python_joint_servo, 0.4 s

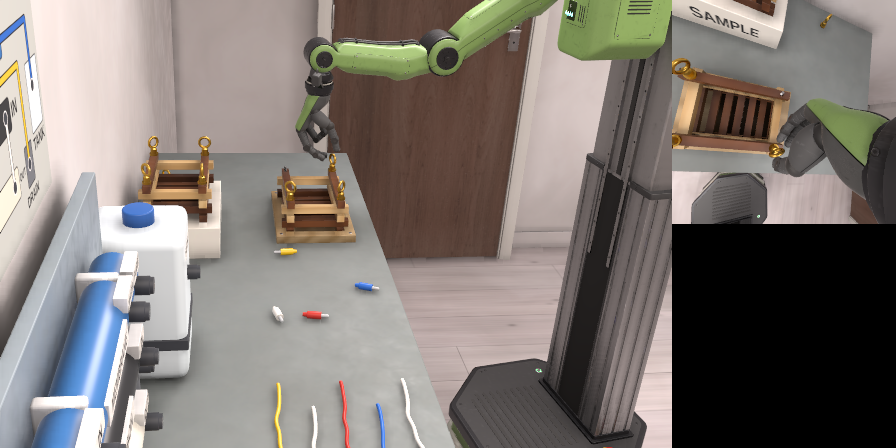R joints 49 3 47 -96 32, 611 -177 136, -50 31 -81, 66 -47 -59, 24, tips 15 27 124, 23 66 125, 6 66 125, -10 40 66. Torso joints 871. Base. Camera 1124 1484 784, -28 -86 -43, -96 29 5
arm.servo_j([0.862, 0.056, 0.812, -1.678, 0.560])
arm.gripper.move(0.024)
arm.move_thumb(0.015, 0.027, 0.124)
arm.move_index(0.023, 0.066, 0.125)
arm.move_middle(0.006, 0.066, 0.125)
arm.move_ring(-0.010, 0.040, 0.066)
torso.move(0.871)
base.move(0.000, 0.000, 0.000)

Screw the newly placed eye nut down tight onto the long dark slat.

arm.servo_j([0.903, 0.002, 0.733, -1.604, -0.316])
arm.gripper.move(0.025)
arm.move_middle(0.006, 0.067, 0.126)
